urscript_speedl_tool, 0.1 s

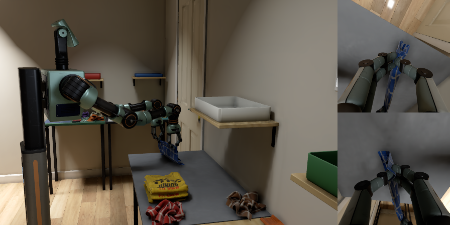R 36 533 1757, 3 100 6, -94 5 -34, 0, tips 0 -9 145, 12 4 147, -12 2 147. L -68 534 1949, 7 100 0, 81 -6 59, 0, tips 0 9 146, 12 -2 145, -12 -2 147. Base. Camera 1413, 0 18 98, 100 -1 0

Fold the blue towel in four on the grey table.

speedl(in_tool([-0.015, -0.062, -0.094, 0.09, 0.02, -0.01]), a=5) # right
rq_move(255) # right
set_thumb([0.000, 0.000, 0.000]) # right
set_index([0.000, 0.000, 0.000]) # right
set_middle([0.000, 0.000, 0.000]) # right
speedl(in_tool([-0.008, 0.053, -0.085, -0.11, 0.03, 0.01]), a=5) # left
rq_move(255) # left
set_thumb([0.000, 0.000, 0.000]) # left
set_index([0.000, 0.000, 0.000]) # left
set_middle([0.000, 0.000, 0.000]) # left
set_base([0.000, 0.000, 0.00])
